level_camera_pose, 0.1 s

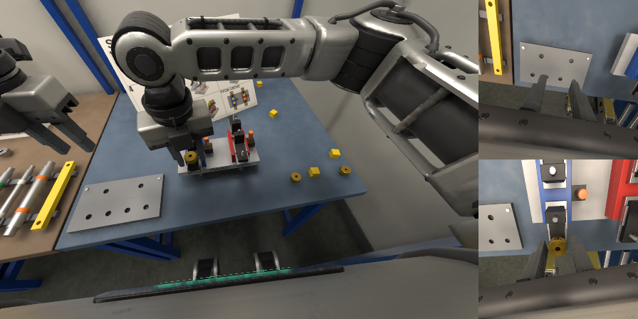R -106 289 213, -1 100 1, 94 0 34, 35. L -313 237 202, 0 100 0, 99 0 12, 36. Base. Head -6 54. Camera 423, 0 81 58, 100 0 0
R474572303499600501594500534035 L422559300500600500599500512036 B500500500 E500500

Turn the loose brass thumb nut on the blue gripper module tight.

R474572303499600500565500576035 E500499
